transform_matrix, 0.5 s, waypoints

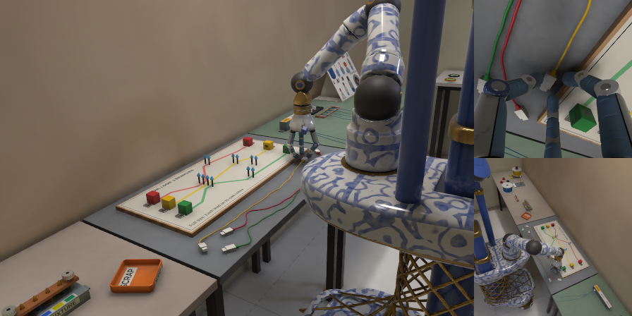R 374 -230 32, -1 0 -100, 100 2 -1, 31, tips 0 -23 147, 20 12 146, -20 12 146. Base. Camera -210 951 547, 55 -75 -37, -82 -57 -6
matrix: -0.019 1.000 -0.006 0.374 1.000 0.019 -0.002 -0.230 -0.002 -0.006 -1.000 0.032; gripper: 0.031; thumb: 0.000 -0.023 0.147; index: 0.020 0.012 0.146; middle: -0.020 0.012 0.146
base: 0.000 0.000 0.000

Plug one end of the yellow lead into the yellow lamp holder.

matrix: -0.019 1.000 -0.006 0.374 1.000 0.019 -0.002 -0.230 -0.002 -0.006 -1.000 0.014; thumb: 0.000 -0.024 0.146; index: 0.021 0.012 0.146; middle: -0.021 0.012 0.146
